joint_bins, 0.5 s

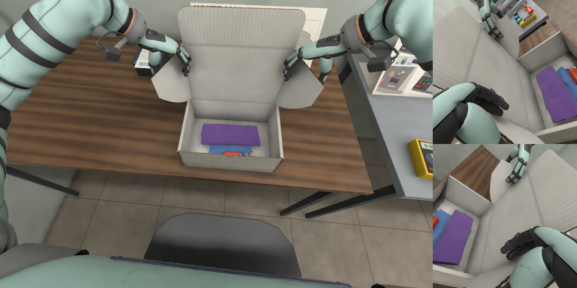R joints 60 58 -32 106 116 -93 15, 496 -161 243, -1 -2 -100, 42 91 -2, 56, tips 11 5 104, 18 74 106, 4 73 105. L joints 60 59 -32 108 115 -91 17, 491 159 242, -1 2 -100, -44 90 2, 56, tips 11 -5 104, 18 -73 105, 4 -73 105. Torso joints 241. Base. Head 6 54. Camera 130 7 568, 47 6 -88, 10 -100 -1

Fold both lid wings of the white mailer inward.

130 125 123 139 117 132 147 178 128 128 128 128 128 128 128 128 128 130 126 123 140 116 133 150 182 128 129 128 128 127 128 128 128 128 128 128 128 128 128 128
